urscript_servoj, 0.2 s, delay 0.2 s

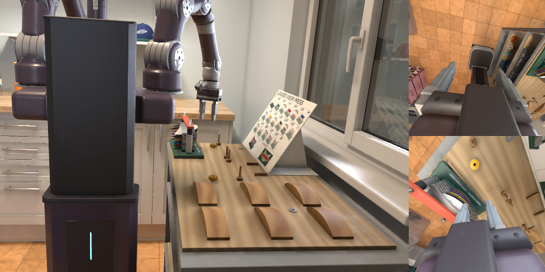R joints 34 16 48 86 1 31 -6, 367 -390 162, 0 1 -100, -48 -88 -1, 40. L joints -10 9 19 110 0 42 10, 394 130 289, 0 0 -100, 0 -100 0, 94. Torso joints 848. Base. Camera -1149 -147 455, 96 -15 -24, -14 -99 6
servoj([0.5854, 0.2807, 0.8315, 1.5027, 0.0179, 0.5362, -0.1027]) # right
rq_move(146) # right
servoj([-0.1725, 0.1595, 0.3297, 1.9219, 0.0001, 0.7305, 0.1724]) # left
rq_move(0) # left
set_torso([0.848])
set_base([0.000, 0.000, 0.0000])

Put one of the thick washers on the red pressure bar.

servoj([0.6998, 0.6008, 0.7139, 1.1983, -0.0028, 0.6280, 0.3371]) # right
servoj([-0.1737, 0.1593, 0.3296, 1.9221, -0.0013, 0.7316, 0.1747]) # left
set_base([0.000, 0.000, -0.0002])
